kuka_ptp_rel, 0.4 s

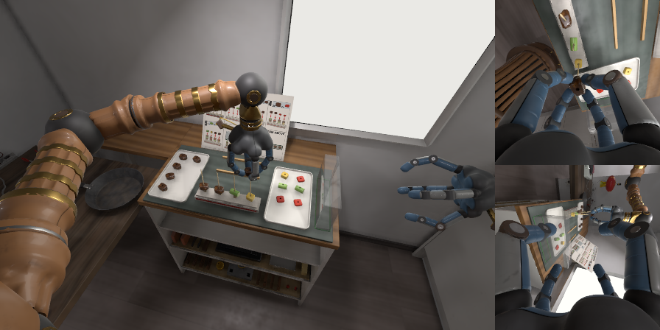R joints 87 50 -67 99 122 -95 -22, 561 -392 260, 12 94 -33, 73 14 67, 112, tips 0 -66 179, 66 0 179, 0 66 178, -66 0 178. L joints 33 84 -84 107 86 -98 -86, 635 63 216, 0 0 -100, 94 34 0, 27, tips 0 23 179, 26 0 179, 0 -23 179, -26 0 179. Torso joints 351. Base. Head 7 45. Camera 117 7 758, 70 9 -71, 12 -99 0

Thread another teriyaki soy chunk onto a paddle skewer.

R: GRIP(112.2)
L: PTP_REL {A1 0.14, A2 -1.60, A3 -1.54, A4 -0.01, A5 -2.00, A6 1.01, A7 -0.22}
L: GRIP(12.1)
